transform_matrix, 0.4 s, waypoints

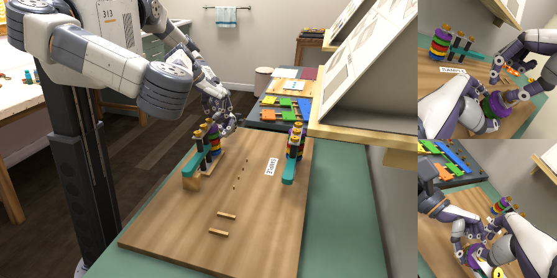R 370 128 166, 0 2 -100, 93 37 1, 23, tips 24 31 123, 24 68 126, 6 69 125, -10 40 66, -21 39 59. L 370 123 102, -23 -91 -34, -97 25 0, 34, tips 15 -10 125, 15 -72 125, 6 -45 63, -10 -43 56, -22 -42 51. Base. Camera 686 -747 567, -32 83 -46, 93 36 -1
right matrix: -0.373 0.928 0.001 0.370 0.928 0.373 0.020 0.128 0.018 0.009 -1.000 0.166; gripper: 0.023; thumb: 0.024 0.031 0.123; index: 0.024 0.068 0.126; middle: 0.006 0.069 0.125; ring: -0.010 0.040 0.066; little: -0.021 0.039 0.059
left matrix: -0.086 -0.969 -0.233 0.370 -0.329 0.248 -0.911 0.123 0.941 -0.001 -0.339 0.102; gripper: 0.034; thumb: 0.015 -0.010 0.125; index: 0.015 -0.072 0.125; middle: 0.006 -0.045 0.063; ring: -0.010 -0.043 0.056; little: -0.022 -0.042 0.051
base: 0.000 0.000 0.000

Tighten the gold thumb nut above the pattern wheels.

right matrix: -0.392 0.920 -0.001 0.370 0.920 0.392 0.001 0.117 0.001 0.000 -1.000 0.160; gripper: 0.048; thumb: -0.008 0.007 0.122; index: 0.024 0.069 0.126; middle: 0.006 0.070 0.125; little: -0.021 0.039 0.060
left matrix: -0.083 -0.970 -0.229 0.374 -0.336 0.243 -0.910 0.122 0.938 0.001 -0.346 0.102; gripper: 0.018; thumb: 0.017 -0.028 0.123; index: 0.016 -0.066 0.123; little: -0.021 -0.042 0.052
base: 0.000 0.000 -0.001
